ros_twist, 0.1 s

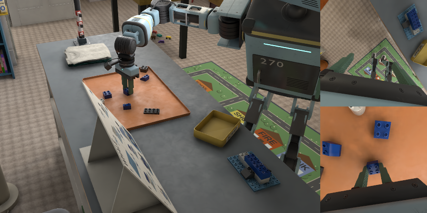R 373 -594 24, 1 0 -100, -36 -93 -1, 30. L 428 204 235, 0 0 -100, 0 -100 0, 110. Base. Camera 1453 130 780, -74 -39 -55, -46 89 0

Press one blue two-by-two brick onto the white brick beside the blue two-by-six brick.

right_twist: {linear: {x: 0.005, y: 0.009, z: 0.080}, angular: {x: 0.00, y: 0.00, z: 0.00}}
right_gripper: {position: 0.000}
left_twist: {linear: {x: 0.000, y: 0.000, z: 0.000}, angular: {x: 0.00, y: 0.00, z: 0.00}}
left_gripper: {position: 0.110}
cmd_vel: {linear: {x: 0.000, y: 0.000}, angular: {z: 0.00}}
